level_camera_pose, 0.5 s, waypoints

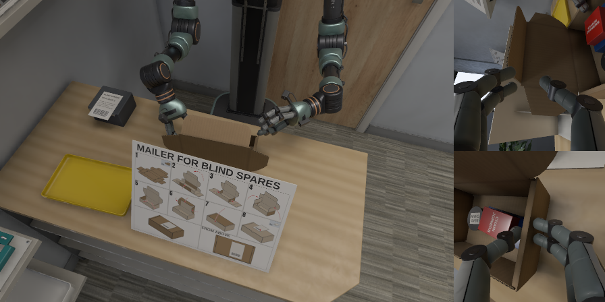R -122 845 573, 37 78 -51, -91 41 -2, 12, tips 0 -17 145, 12 13 147, -12 13 146. L 115 711 529, -90 6 -44, 1 99 12, 30, tips 0 22 146, 12 -25 146, -12 -24 146. Base. Camera 905, 1 84 53, 100 -1 0
R470711393537578449409541498012t500500500i500500500m500500500 L529678382410506456501599512030t500500500i500500500m500500500 B500500500

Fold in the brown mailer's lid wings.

R469705393537578449409541497028t500493500i500510500m500509500 L530678382411510455500598522035t500503500i500499500m500498500
